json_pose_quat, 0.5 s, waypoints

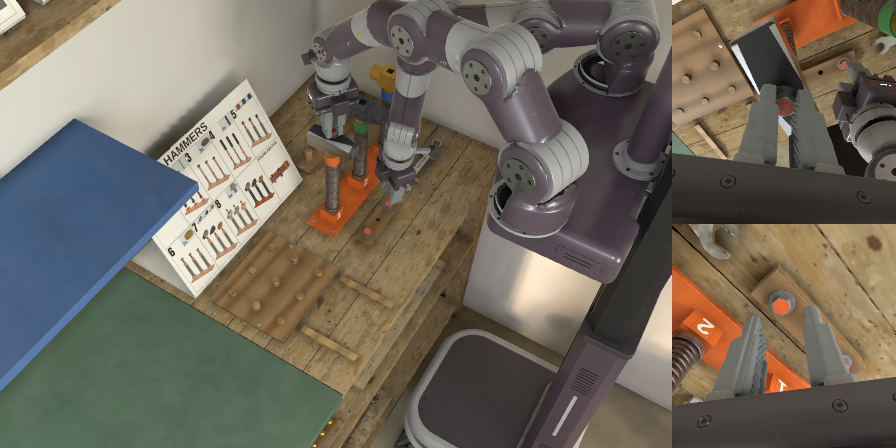R 416 -49 81, 8 -5 -100, -84 54 -9, 32. L 528 36 300, 1 0 -100, -57 -82 0, 15. Base. Camera -85 1026 1452, 32 -53 -79, -85 -53 1
{"right": {"position": [0.416, -0.049, 0.081], "rotation": [0.020, -0.478, 0.877, -0.042], "gripper": 0.032}, "left": {"position": [0.528, 0.036, 0.300], "rotation": [0.000, 0.954, -0.301, 0.003], "gripper": 0.015}, "base": [0.000, 0.000, 0.000]}

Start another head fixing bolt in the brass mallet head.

{"right": {"position": [0.421, -0.049, 0.068], "rotation": [0.010, -0.255, 0.966, -0.050]}, "left": {"position": [0.527, 0.036, 0.295], "rotation": [0.001, 0.954, -0.301, 0.001], "gripper": 0.011}}
